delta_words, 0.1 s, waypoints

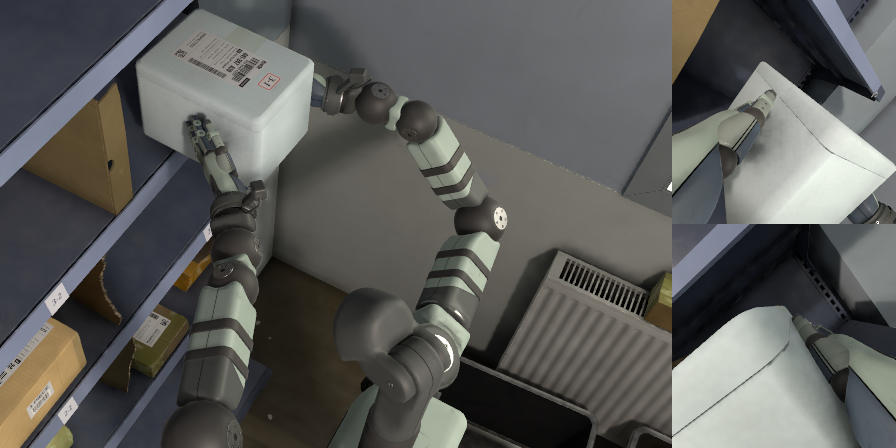R -27 985 1007, -85 -5 -53, -52 -5 85, 24, tips 46 87 62, 22 120 81, 3 129 86, -15 121 82. L -32 981 890, 50 1 87, 87 2 -50, 27, tips 47 -87 62, 22 -121 80, 3 -132 81, -14 -122 80. Camera 1715, 8 80 60, 99 -10 0

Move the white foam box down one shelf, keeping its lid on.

R right 19 down 1 near 20 ccw 1 tipright 1 open 1t500499500i500499501m500499501r500499502 L right 33 up 1 near 10 tipaway 0 close 16t499500500i500504504m505515515r500502503
